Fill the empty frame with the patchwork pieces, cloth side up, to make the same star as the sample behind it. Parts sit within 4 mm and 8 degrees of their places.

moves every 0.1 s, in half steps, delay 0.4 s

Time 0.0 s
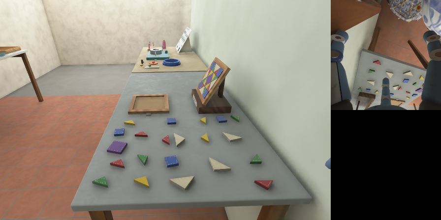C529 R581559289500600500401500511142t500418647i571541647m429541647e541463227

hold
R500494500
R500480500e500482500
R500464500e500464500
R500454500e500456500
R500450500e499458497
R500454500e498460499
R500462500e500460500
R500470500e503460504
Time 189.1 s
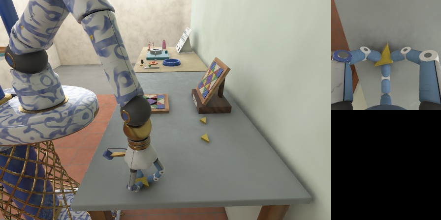C529 R482615346500600500544500590020t500481632i516509632m485509632e449482369

R502466569500534500500
R502474582500536500500
R502486590502536501500t500502499
R503494592502536501500
R502498594500538500500e504492574
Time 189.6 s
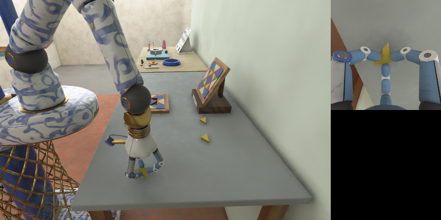C529 R482609353500600500558500582020t500481632i515509632m485508632e447476376

R502500594500538500500e503496576
R502500594502536501500e500498572
R503500592502536501500
R502500594502536501500
R502500594500536500500
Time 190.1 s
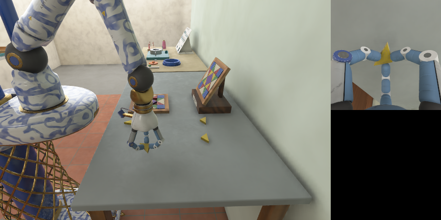C529 R483605377500600499583500556020t500481632i515509632m485508632e447471396

R501500591500536500500
R501500591501536498500
R503498592501536498500
R503498592502536501500
R502500594502538501500
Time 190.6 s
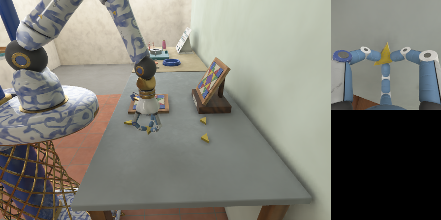C529 R483605404500600500597500524020t500481632i515509632m485508632e445471416

R502500594500538500500
R503498592501536498500
R503500592501536498500e468522565
R503500592502536501500e468526565
R502500594502536501500e469528558
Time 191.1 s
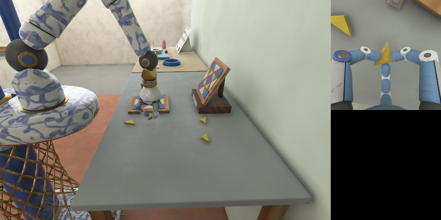C529 R483605429499600500599501489020t500481632i515509632m485508632e440474435

R501502591501536498500e472528553
R501508580501536498500
R500514564500536500500
R500514543500528500500
R501510523501518498500
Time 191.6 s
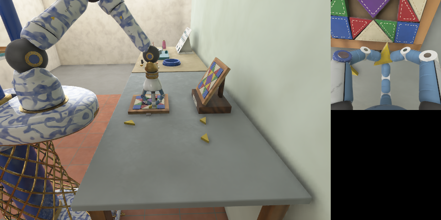C529 R484605455499600500590501456020t500481632i515509632m485508632e431481453

R500506509
hold
hold
hold
hold
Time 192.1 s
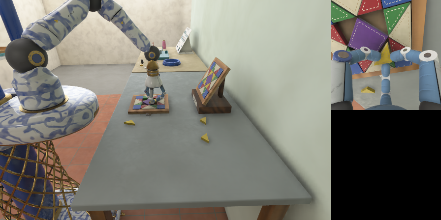C529 R484608470500600499574500432020t500481632i515509632m485508632e427488462

R501502498501504503500
R501506498500504504500
R501512498500502504500
R501514498
R501510498
R500506500
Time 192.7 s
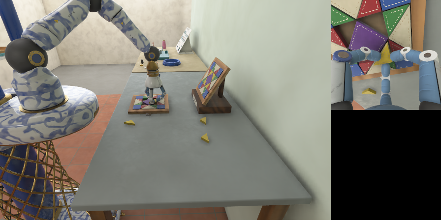C529 R484608471499600500572500431020t500481632i515509632m485508632e427488462

R500504500
hold
hold
Rt500503498i498498499m501498499
Rt500502498i499498499
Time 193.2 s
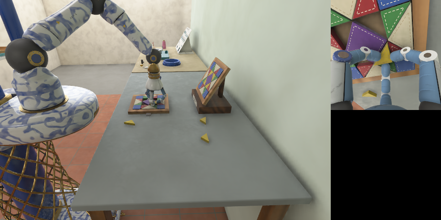C529 R484611470497600500572502430020t500481632i515509632m485508632e429491462

Rt500501500i500499500m500499500
Rt500499500i501500500m499500500
Rt500498500i501501500m499501500
Rt500497500i502502500m498502500
Rt500496500i504503500m495503500
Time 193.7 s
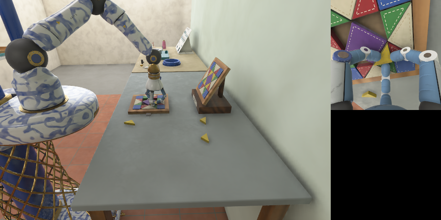C529 R484612470497600500572502430020t500481632i515509632m485508632e429491462

hold
hold
R500498500
R500490500t500500501
R497482496
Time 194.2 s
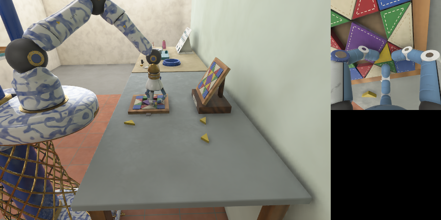C529 R484611470497600500572502430027t500478632i518511633m482510632e429491462

R490476485
R480474469498502499500
R467478451
R454486433501502498500
R445492419
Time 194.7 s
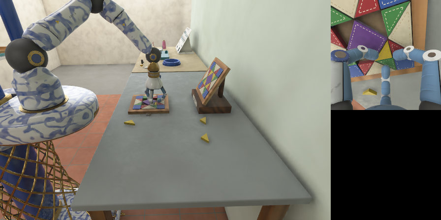C529 R484609470497600500572502430031t500477633i520512633m480511633e429489462

R442498413500502500500
R439500409e500462457
R441500410497502501500
R446500422498502499500
R458500437
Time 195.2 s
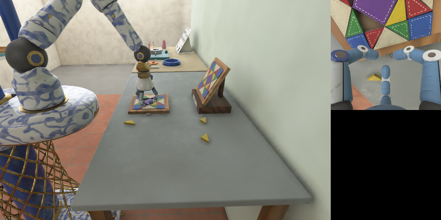C529 R472605453499600501571501429031t500477633i520512633m480511633e425477454

R473504456
R484508475499502502500
R492506489
hold
hold
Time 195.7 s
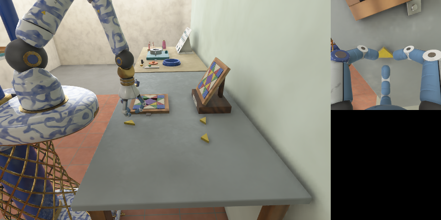C529 R459605432500600500570500428031t500477633i520512633m480511633e427468440

R500500500
R500504500
R500518500500498500500
R502532501
R502536501500498500500
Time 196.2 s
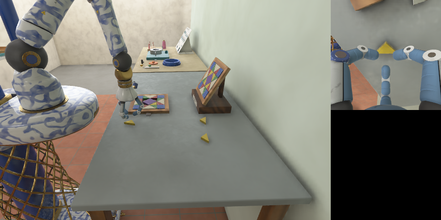C529 R457606430500600500569500428031t500477633i520512633m480511633e429467438

R500532500
R498524499
R500514500501500498500
R500506500
hold
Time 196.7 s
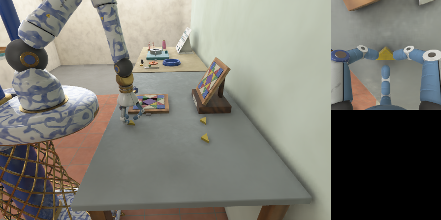C529 R457613430499600500570500429031t500477633i520512633m480511633e435471437

R500500500
hold
Rt500503500i498498500m503499500
Rt500505500i496497500m504498500
Rt500505500m504498500
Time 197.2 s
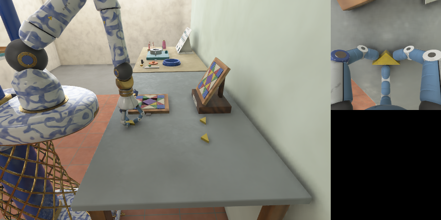C529 R457616430500600500570500429031t500477633i520512633m480511633e440473433

Rt500504500i496498500m504497500
Rt500504500i495498500m504497500
Rt500500498i498499498m502499498
Rt500500498i497498497m503498497
R500494500
R501486503500502500500m503499498
R508476515500508500500i498500499
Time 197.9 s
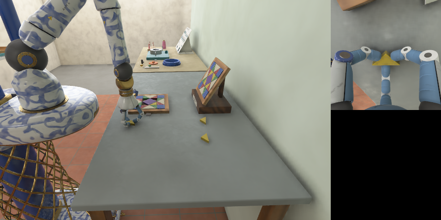C529 R457616430500600500570500429021t500482633i516509633m484509633e440473433

R516468533500512500500
R526464557500516500500
R536466573500520500500i497499499
R542474588500520500500
R546484597500520500500
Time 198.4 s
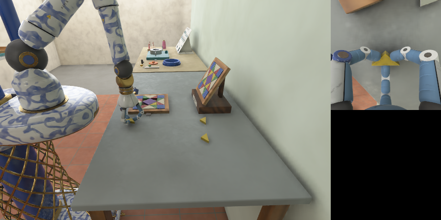C529 R458613431500600500568500427021t500481632i516508632m484509632e436472437

R547494599500522500500
R548498602501522498500e478550559
R548500602501520498500
R546504597501520498500
R542510583501522498500
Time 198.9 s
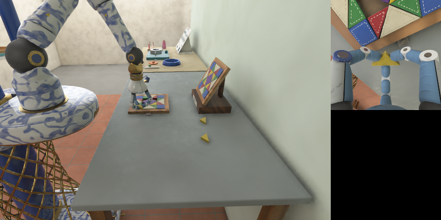C529 R468605452500600500555500416021t500481632i516509632m484509632e422475455

R532514569503520499500m502499499
R522514548503516499500
R514512525503510499500
R508506511503506499500
hold
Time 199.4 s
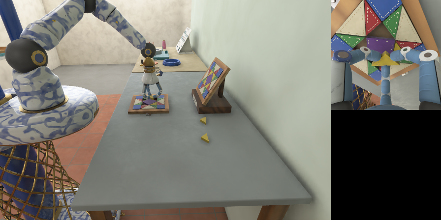C529 R480606478500600499537499407021t500481632i516509632m484509632e419491468

hold
hold
hold
R500506500498500499500
R503514499
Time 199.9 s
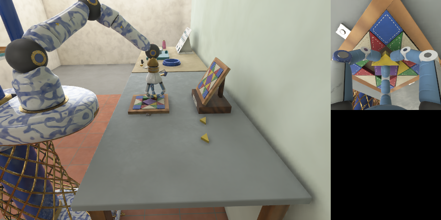C529 R483608486500600500528500404021t500481632i516509632m484509632e421496471

R503514499
R501510498
R498506499t500501500i498498498
R500504500
R500502500
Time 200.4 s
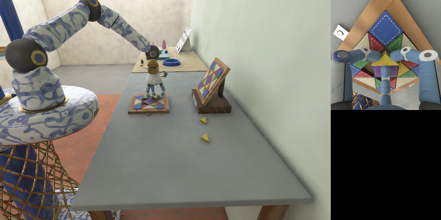C529 R484610486500600499528499404021t500481632i516509632m484509632e421497471

hold
hold
Ri499500499m501499499
Rt500500499i499500500m501500500
Rt500499500i501500500m499501500
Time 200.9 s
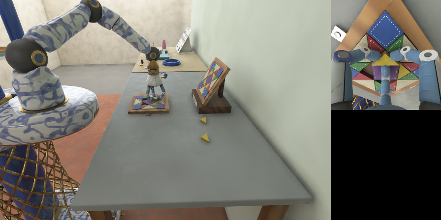C529 R484612486500600499528499404021t500481632i516508632m484509632e422498471

Rt500498500i502501500m498501500
Rt500497500i502501500m498501500
Rt500497500i503502500m497502500
Ri502502500
Ri502502500
R500496500
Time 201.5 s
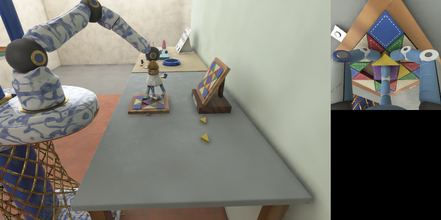C529 R484611486500600499528499404024t500480632i517508632m483510632e422498471

R500486500
R505478491
R512474477500498500500
R522476459500496500500
R534482441500494500500
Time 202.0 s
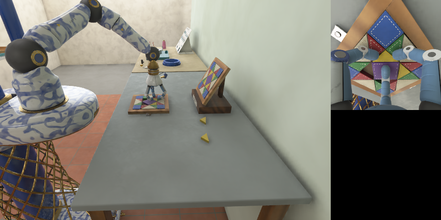C529 R484611486500600499528499404030t500477632i520511632m480511632e421498471

R541488427500494500500e533492477
R547494416500494500500
R549500411
R549500408500496500500
R549500408498494499500
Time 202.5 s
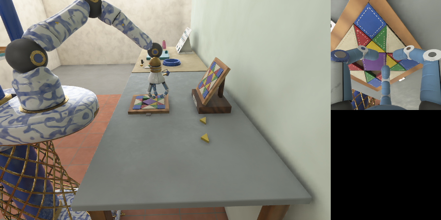C529 R489605477501600500531499405031t500477632i521511632m480511632e425493467

R549500408498494499500
R549500408500494500500
R549498408500494500500
R550498409500494500500e546516456
R556500412500496500500
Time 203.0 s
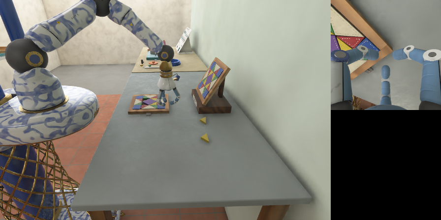C529 R502605453501600500536500407031t500477632i521511632m480511632e437493457

R558500415500496500500
R558500415498494499500
R560500416498494499500
R559498418500496500500
R555500423501496498500
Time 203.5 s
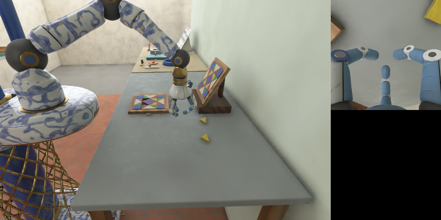C529 R517605429500600500541500409031t500477632i521511632m480511632e451496444

R546500434501494498500
R534502452
R522506471501496498500
R513508484
hold
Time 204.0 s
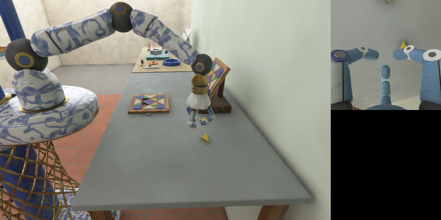C529 R533605406500600500545500411031t500477632i521511632m480511632e464506427

hold
hold
hold
R502516501
R501532503
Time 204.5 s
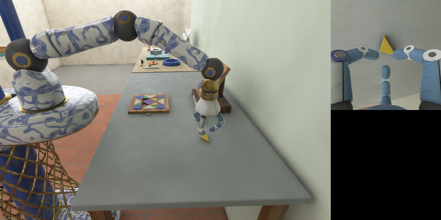C529 R539606398500600500548500412031t500477632i521511632m480511632e467511420

R501536503
R499532502500502500500
R500524500
R500516500
R500510500
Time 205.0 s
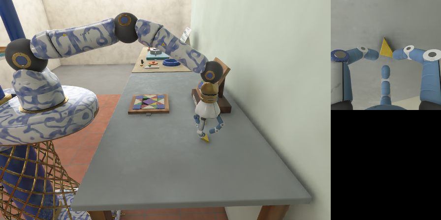C529 R539610399500600500548500412031t500477632i521511632m480511632e468513419

hold
hold
hold
Rt500506500i496498500m504498500
hold
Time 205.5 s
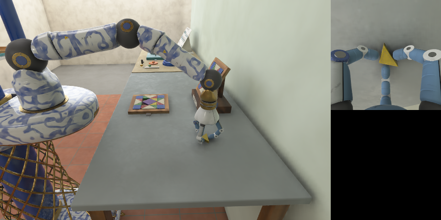C529 R539616399500600500547500412031t500477632i521511632m480511632e469517419

Ri496498500m504498500
Rt500503500i496498500m504498500
Rt500498500i500501500m504498500
Rt500499499i498499499m501499499
Rt500501499i497498498m503499498
Ri497499498m502499498
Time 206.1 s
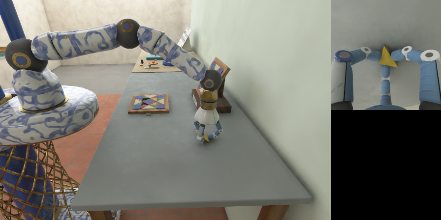C529 R539616399500600500547500412021t500482633i517509633m484509633e469517419

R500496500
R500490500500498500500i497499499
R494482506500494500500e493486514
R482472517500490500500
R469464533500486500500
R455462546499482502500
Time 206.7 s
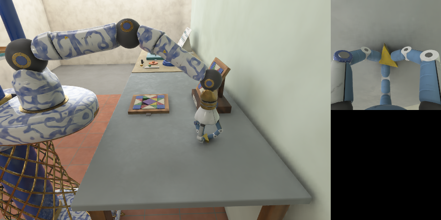C529 R539615399500600500547500412021t500482632i517509632m484508632e469517419

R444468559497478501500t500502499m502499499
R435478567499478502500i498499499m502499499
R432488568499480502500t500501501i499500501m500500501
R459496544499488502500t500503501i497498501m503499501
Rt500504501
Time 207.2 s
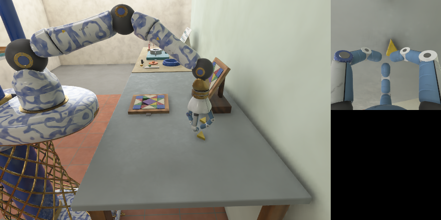C529 R531607407500600500558500419017t500483632i514508632m486508631e464506426

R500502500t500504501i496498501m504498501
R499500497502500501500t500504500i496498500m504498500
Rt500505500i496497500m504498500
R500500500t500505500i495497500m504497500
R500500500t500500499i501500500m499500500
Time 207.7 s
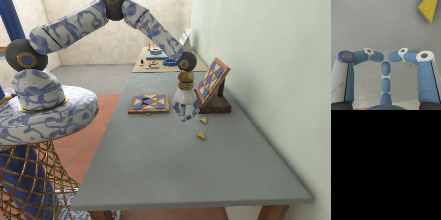C529 R520605418500600499567500426009t500488633i511506633m489506632e456496436

R511500488500504500500t500491500i507504500m493504500
R528500472500510500500t500486500i512507499m488507500
R550502452500514500500t500487501i511507500m489506500
R565502437500518500500t500493500m493504500
R558506442500516500500
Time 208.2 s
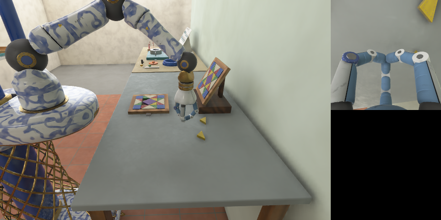C529 R520605418500600500567500426003t500491633i508504633m492505633e456495436

R538510462501512498500
R519508481
hold
hold
R500514500
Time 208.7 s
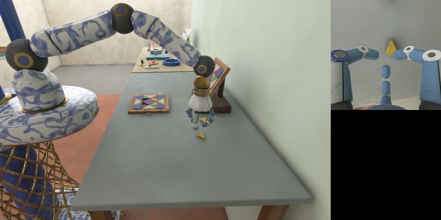C529 R534606405499600500556501417030t500477633i520512633m480511632e464506426

R501528498498496499500
R501534498
R500530500
R500524500
R500516500
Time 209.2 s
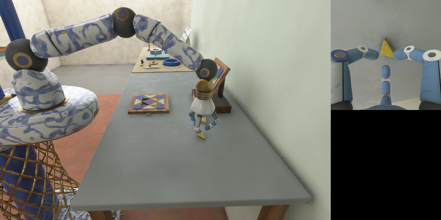C529 R535609403500600500555500417031t500477633i520512633m480511633e466509423

R500508500
hold
hold
Rt500504500i497498500m502499500
Rt500506500i496497500m504498500
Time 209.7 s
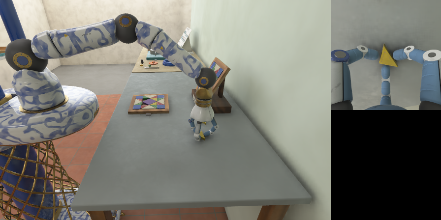C529 R535616403500600500556500417031t500477633i520512633m480511633e467513423

Rt500506500i496497500m504498500
Rt500504500i495497500m504498500
Rt500499500i499500500m502499500
Rt500500498i497498497m503498498
Rt500501498i497498497
R500494500
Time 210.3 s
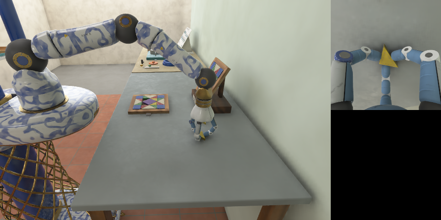C529 R536616403500600500556499417022t500482633i517510633m483510633e467513423

R497486501500498500500
R487476511500494500500
R475468525500488500500
R459464544500482500500
R445464557499480502500e461442547
R435472567501480503500e454444553
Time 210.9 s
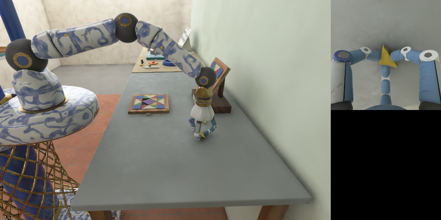C529 R535614403500600500557499418021t500482632i516509632m484509632e467512423

R429482574501480503500
R426492576499480502500
R425498578499478502500
R428500577500478500500
R428500577500480500500
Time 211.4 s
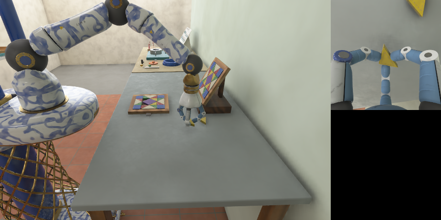C529 R523606416501600500569500428021t500482632i516509632m484509632e458498434

R426500576501480503500
R426500576501480503500
R426500576499480502500e446480537
R428498577499480502500e446484537
R427500579502478501500e447486531
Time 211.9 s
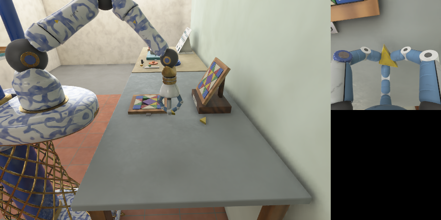C529 R502605437501600500582499443021t500482632i516509632m484509632e444486445

R428502575502478501500e452488527
R436508566499480502500
R450512553499482502500
R466514534502484501500
R481512519502488501500
